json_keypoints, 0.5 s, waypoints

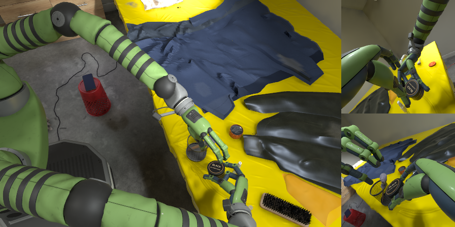R 723 -407 129, -26 79 -56, 94 34 3, 30, tips 14 13 149, 14 79 144, 7 36 67. L 720 -368 204, 28 -54 -79, -24 76 -60, 84, tips 15 9 143, 23 -90 144, 7 -91 144. Camera 500 -628 889, 18 53 -83, 94 -33 -1
{"right": {"points": [754.7, -501.3, 195.7, 699.8, -415.2, 128.0, 746.7, -398.4, 129.7], "thumb": [14.4, 12.8, 148.8], "index": [13.8, 79.0, 144.1], "middle": [6.6, 36.1, 66.6]}, "left": {"points": [686.5, -302.9, 299.3, 707.6, -328.5, 172.7, 732.6, -407.5, 235.7], "thumb": [15.0, 8.7, 143.4], "index": [23.2, -90.4, 144.0], "middle": [6.6, -90.5, 144.1]}}

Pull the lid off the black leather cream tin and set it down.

{"right": {"points": [755.6, -501.1, 195.4, 707.1, -412.7, 128.1, 739.7, -400.7, 129.3], "thumb": [15.3, 43.8, 147.5], "index": [18.1, 37.7, 130.0], "middle": [6.7, 36.0, 66.3]}, "left": {"points": [697.3, -317.2, 297.9, 704.9, -341.8, 169.6, 740.2, -419.7, 229.0], "thumb": [15.1, 8.8, 143.4], "index": [23.0, -90.0, 143.9], "middle": [6.6, -90.7, 144.1]}}
